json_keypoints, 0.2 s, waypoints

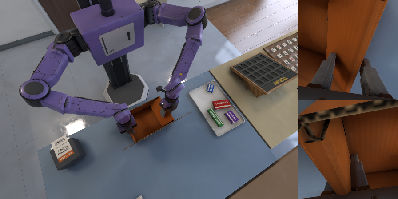R 563 -189 19, 36 -3 -93, 5 100 -1, 13. L 577 43 66, 25 -24 -94, 4 97 -24, 46. Base. Camera 703 -187 835, -30 23 -93, 53 85 4
{"right": {"points": [519.2, -185.3, 131.2, 561.9, -205.6, 19.7, 563.5, -172.5, 19.2]}, "left": {"points": [546.0, 72.0, 178.2, 578.0, 75.2, 58.0, 575.1, 11.4, 73.5]}, "base": [0.0, 0.0, 0.000]}

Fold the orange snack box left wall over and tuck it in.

{"right": {"points": [519.5, -188.4, 112.7, 565.4, -207.4, 2.7, 566.5, -181.0, 1.8]}, "left": {"points": [533.8, 49.1, 149.3, 579.6, 74.1, 36.5, 576.8, 10.2, 39.4]}, "base": [-0.2, 0.0, 0.000]}
